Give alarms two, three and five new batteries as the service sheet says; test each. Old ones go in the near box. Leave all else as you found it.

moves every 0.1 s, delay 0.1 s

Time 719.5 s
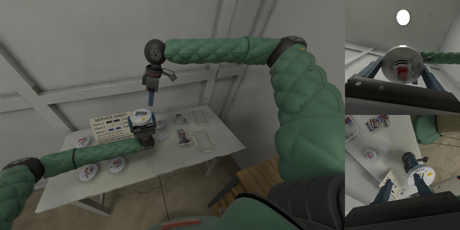C543 R474587367481598491508492401058e609531369 L462592348501400500596501529099e352619292 E483542

R520542543503494496500
R519542543503495497500
R520541544503495497500
R520541544503495497500e499518502
R520542544502495497500
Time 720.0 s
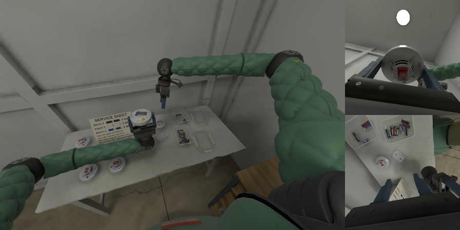C543 R485611391488599492518494402058e614543368 L462592348501400500596501529099e352619292 E483542

R520541544503495497500
R519541543503495497500
R519541544503494497500e491520505
R520542545503494497500e487519506
R519540544503495498500e486519506
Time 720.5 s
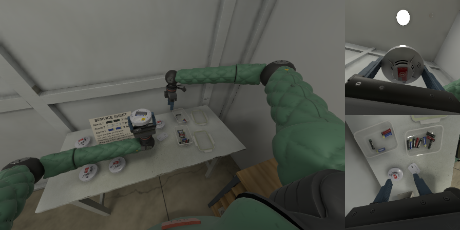C543 R496634415494600494528496404058e614552369 L462592348501400500596501529099e352619292 E483542

R520542544503495498500e485520506
R519540542504495497500e482521507
R516535537504495497500e481520507
R511527529503496498500e481516507
R507519519502497499500
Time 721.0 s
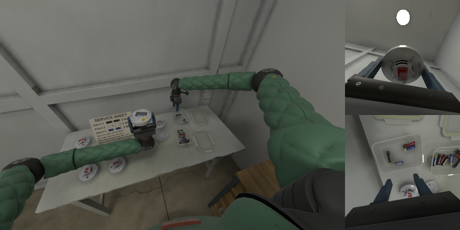C543 R506656437499600498537499407058e609561371 L462593348501400500596501529099e352619291 E483542

R503514507502498499500
R500505502
hold
hold
hold
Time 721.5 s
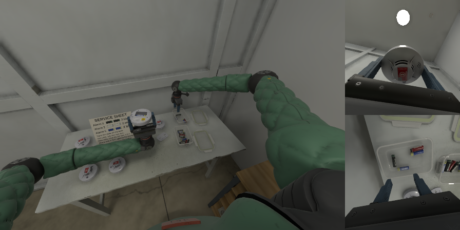C543 R508662441500600500539500408058e606564372 L462592348501400500596501529099e352619292 E483542

hold
hold
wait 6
R500505498500501500500
R500515498500503500500
R500527497500503500500
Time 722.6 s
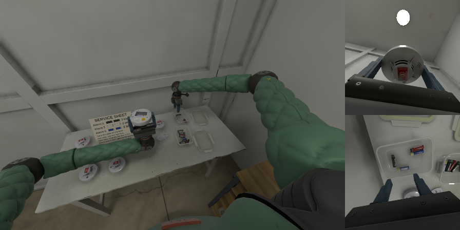C543 R508664441500600500538500408058e606564372 L462592348501400500596501529099e352619292 E483542

R500535497500503500500e482521505
R500537498
R499529498
R500523498
R500514498
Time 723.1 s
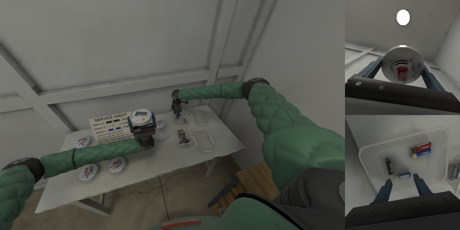C543 R508681441500600500535500406058e602573372 L462592348501400500596501529099e352619292 E483542

R500509498
R499507499
R499504499
hold
hold
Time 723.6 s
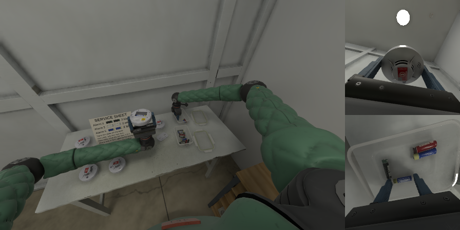C543 R508686441500600500535500406058e601576372 L462592348501400500596501529099e352619292 E483542

R500498499
R500498499500500500460
R499498499500500500460
R499498499501500499460
R499498499501500499490
R500498498500500500490
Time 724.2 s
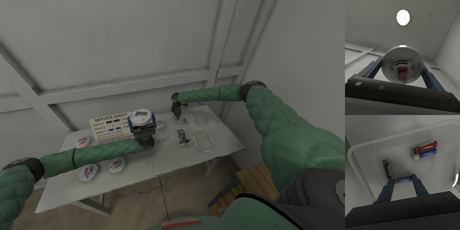C543 R508686441500600500535500406048e601576372 L462592348501400500596501529099e352619292 E483542

R500498498500500500490
R500498499500500500500
hold
hold
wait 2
R499490499
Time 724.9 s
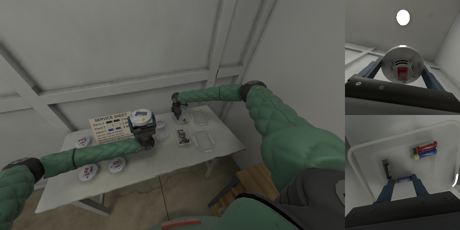C543 R508686441500600500535500406048e601576372 L462592348501400500596501529099e352619292 E483542

R499481499e496494502
R500467499e498487503
R500455498e503483501
R499444497500497500500e504480501
R497437495501493500500e506475500
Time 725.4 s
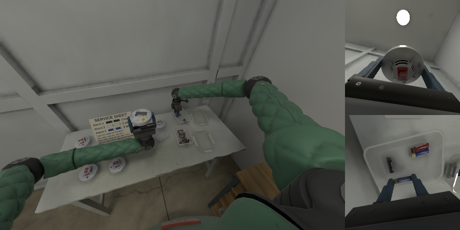C543 R508674441500600500535500406048e604570372 L462592348501400500596501529099e352619291 E483542

R495435492501489501500e507474499
R493437489501485501500e505476499
R491440484502484501500e505477499
R489446480502484501500e503482499
R486446475501484501500e502483499 Le502502502
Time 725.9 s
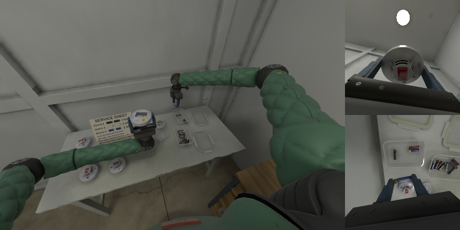C543 R505642436498600503554504416048e611555370 L462593348501400500596501529099e352619292 E483542

R484449471501484501500e501483499
R481453466501483502500e500483499
R479456462501484502500
R477459458501484502500
R475462454501484502500
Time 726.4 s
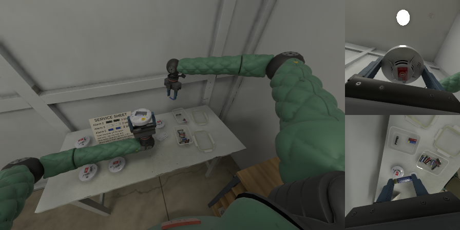C543 R497615421494600505577508436048e615543367 L462592348501400500596501529099e352619292 E483542

R473465449501484502500
R470467446501484502500e487487505
R469469444500484502500e482488507
R468468442500483502500e481487507
R470471443500484502500e479488507
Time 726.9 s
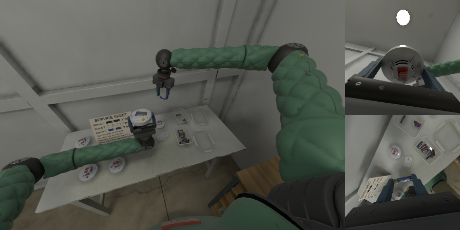C543 R482598394488599505592512462048e612536368 L462592348501400500596501529099e352619292 E483542

R469469443500484502500
R470469444500486502500
R470471445499488502500
R474477451499490502500e471489508
R479484460499493501500e475492507
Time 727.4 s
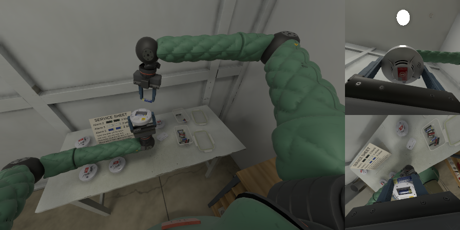C543 R466582364484599502598516488048e601527372 L462592348501400500596501529099e352619292 E483542

R488497476e483499505
R495509491500499500500
R500508499
R501503499500500501500
hold
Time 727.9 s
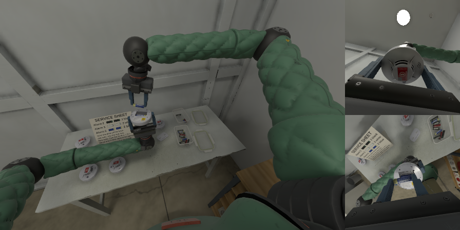C543 R461581354483599500598517495048e594525374 L462592349501400500596501529099e353619292 E483542

hold
hold
hold
hold
hold
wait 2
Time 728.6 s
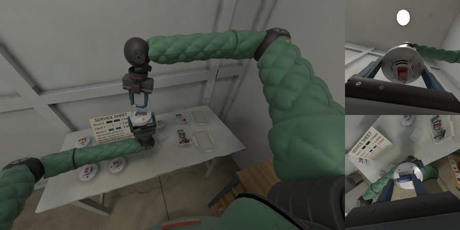C543 R461582354483598500598517495048e594526373 L462592348501400500596501529099e352619292 E483542

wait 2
R500506499
R500513498
R500516498
R500515499500500501500
R500512499
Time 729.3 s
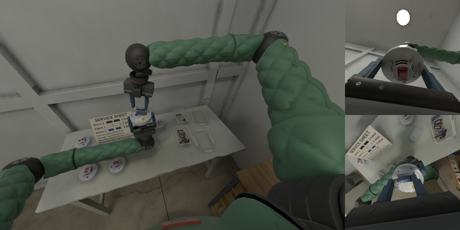C543 R461586354483598500598517495048e594529374 L462592348501400500596501529099e353619292 E483542

R500507498
R500502498
hold
hold
R499499498500500500511
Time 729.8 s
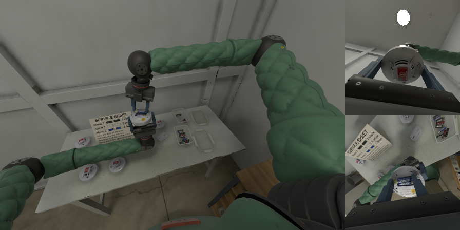C543 R461591354482598500598518495048e595531375 L462592348501400500596501529099e352619292 E483542

hold
R500499499
hold
R501495499
R502487498e500495499
